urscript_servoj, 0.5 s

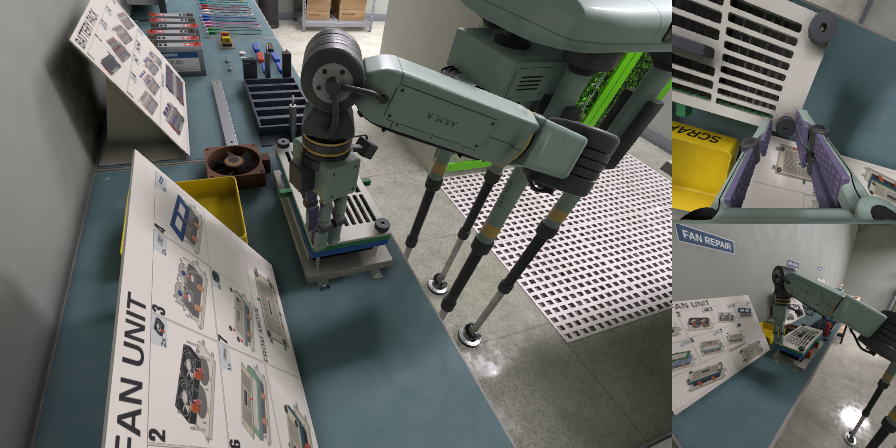R joints -84 110 72 96 68 105 144, 633 254 115, 0 0 -100, -31 95 0, 31. Torso joints 567. Base. Camera 768 623 513, -29 -65 -70, -94 31 9
servoj([-1.4621, 1.9154, 1.2617, 1.6743, 1.1868, 1.8262, 2.5120])
rq_move(190)
set_torso([0.567])
set_base([0.000, 0.000, 0.0000])

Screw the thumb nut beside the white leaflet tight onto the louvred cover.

servoj([-1.4798, 1.9638, 1.2978, 1.6734, 1.1465, 1.7788, 1.4394])
rq_move(187)
set_base([0.000, 0.000, 0.0001])
